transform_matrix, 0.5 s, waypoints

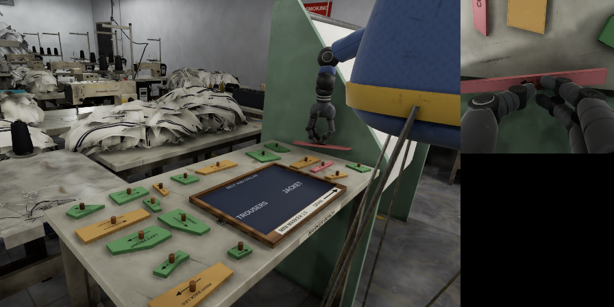R 531 -743 73, -1 -13 -99, 100 0 -1, 2, tips 0 -13 176, 15 14 178, -15 8 177. Base. Camera 47 505 427, 59 -73 -33, -76 -64 5
matrix: 0.003 1.000 -0.006 0.531 0.991 -0.004 -0.132 -0.743 -0.132 -0.005 -0.991 0.073; gripper: 0.002; thumb: 0.000 -0.013 0.176; index: 0.015 0.014 0.178; middle: -0.015 0.008 0.177
base: 0.000 0.000 0.000

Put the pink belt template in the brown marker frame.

matrix: -0.170 0.985 0.023 0.537 0.976 0.171 -0.133 -0.671 -0.135 0.000 -0.991 0.093; gripper: 0.000; thumb: 0.000 -0.011 0.175; index: 0.015 0.010 0.177
